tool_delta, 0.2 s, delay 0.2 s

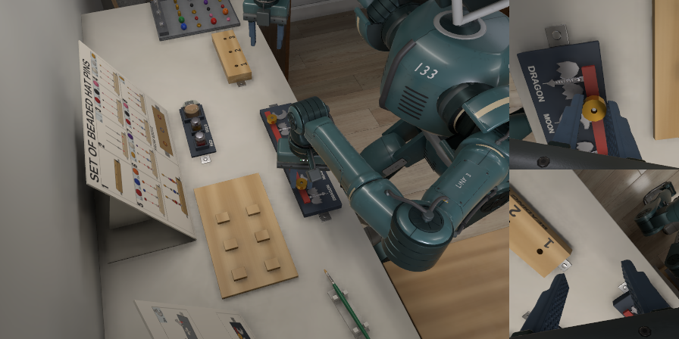R 10 711 1011, -1 100 0, 98 1 -22, 60. L 82 797 603, 0 100 0, -100 0 10, 25. Base. Camera 843, -2 78 63, 100 3 0

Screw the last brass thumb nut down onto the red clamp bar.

R500500500 L500500500499500609496 B500500500
